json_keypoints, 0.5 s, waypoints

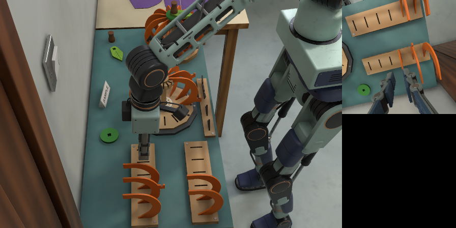R 584 279 992, 6 -2 -100, 12 99 -2, 20. Base. Camera 641 892 1848, -13 -63 -76, -98 19 1
{"arm": {"points": [576.7, 281.6, 1111.9, 581.4, 258.9, 992.5, 586.4, 298.5, 991.9]}, "base": [0.0, 0.0, 0.000]}

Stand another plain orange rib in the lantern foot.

{"arm": {"points": [581.7, 291.4, 1107.9, 587.1, 267.5, 988.6, 592.5, 308.0, 987.8]}, "base": [-0.2, 0.2, 0.000]}
